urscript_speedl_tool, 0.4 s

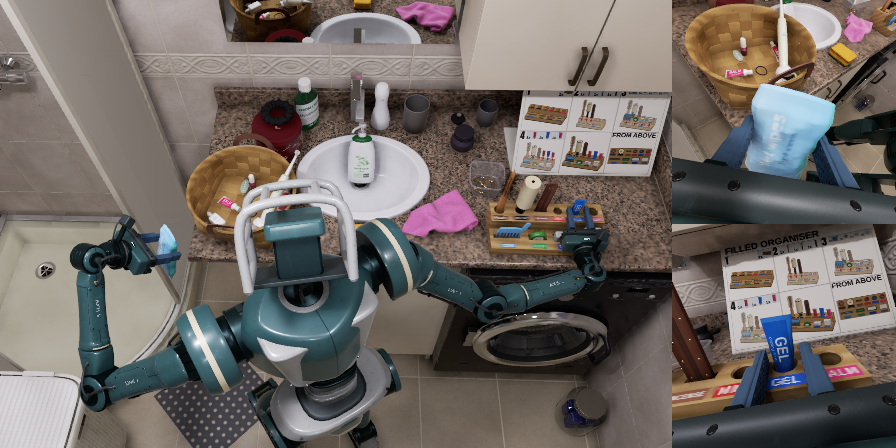R 647 1362 909, 6 3 100, 100 -6 -6, 35. L -439 1240 736, 60 62 50, 64 0 -77, 61. Base. Camera 2327, -2 84 54, 100 2 0

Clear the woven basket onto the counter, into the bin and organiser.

speedl(in_tool([0.011, 0.000, -0.043, 0.00, 0.00, 0.00]), a=5) # right
rq_move(174) # right
speedl(in_tool([0.000, 0.000, 0.000, 0.00, 0.00, 0.00]), a=5) # left
rq_move(118) # left
set_base([0.000, 0.000, 0.000])
